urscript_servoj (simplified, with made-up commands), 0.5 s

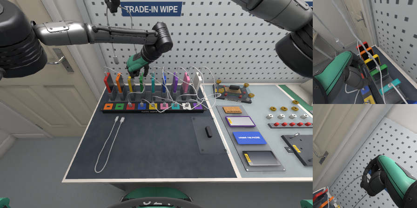R joints 107 16 -75 92 47 -59 56, 562 139 434, 49 30 -82, 70 41 58, 0, tips 18 38 107, 19 51 108, 7 45 63, -10 43 56, -22 42 51. L joints 110 12 -109 78 75 -102 151, 580 78 188, 30 -3 -95, -12 -99 -1, 18, tips 15 -23 124, 15 -69 125, 7 -44 74, -10 -40 66, -21 -39 60. Torso joints 288. Base. Head 0 43. Camera 118 0 491, 67 0 -74, 0 -100 0
right: servoj([1.8611, 0.2838, -1.3032, 1.6051, 0.8229, -1.0343, 0.9805])
right: rq_move(255)
right: set_thumb([0.018, 0.038, 0.107])
right: set_index([0.019, 0.051, 0.108])
right: set_middle([0.007, 0.045, 0.063])
right: set_ring([-0.010, 0.043, 0.056])
right: set_little([-0.022, 0.042, 0.051])
left: servoj([1.9166, 0.2046, -1.8995, 1.3562, 1.3015, -1.7718, 2.6320])
left: rq_move(207)
left: set_thumb([0.015, -0.023, 0.124])
left: set_index([0.015, -0.069, 0.125])
left: set_middle([0.007, -0.044, 0.074])
left: set_ring([-0.010, -0.040, 0.066])
left: set_little([-0.021, -0.039, 0.060])
set_torso([0.288])
set_base([0.000, 0.000, 0.0000])
set_head([-0.0008, 0.7560])

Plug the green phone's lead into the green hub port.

right: servoj([1.8605, 0.2857, -1.3061, 1.6076, 0.8220, -1.0327, 0.9828])
right: set_thumb([0.018, 0.045, 0.103])
right: set_index([0.020, 0.046, 0.105])
left: servoj([2.0112, 0.5245, -1.8528, 1.8884, 1.2178, -1.6684, 2.5727])
left: rq_move(186)
left: set_thumb([0.015, -0.019, 0.124])
left: set_index([0.015, -0.075, 0.125])
left: set_ring([-0.010, -0.041, 0.065])
set_base([0.000, 0.000, 0.0002])
